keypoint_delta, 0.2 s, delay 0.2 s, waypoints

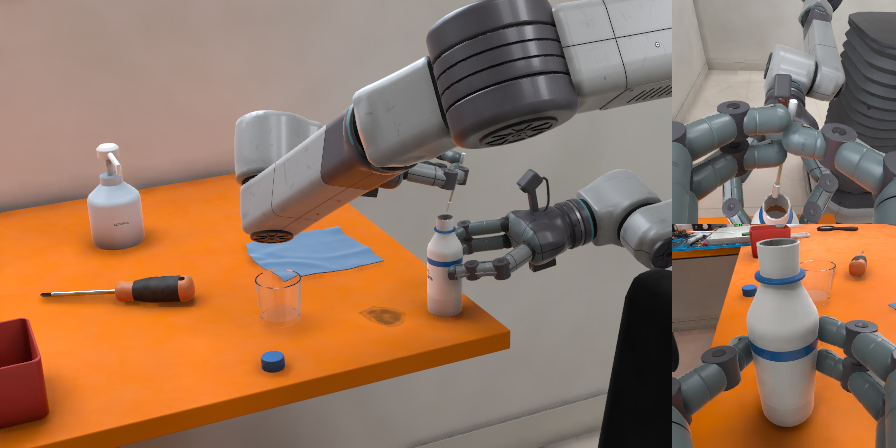R 119 515 1151, -95 16 -28, -29 0 96, 34, tips 0 -26 145, 12 26 146, -12 26 146. L 131 397 1153, 92 24 31, 32 0 -95, 0, tips 0 8 128, 12 -5 130, -12 -5 130. Camera 578, -1 37 93, 100 4 0

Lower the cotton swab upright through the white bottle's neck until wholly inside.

R501503502496504513504504484t500524491i500477491m500478492 L494523497502500496499500504t500499499i500501499m500501499
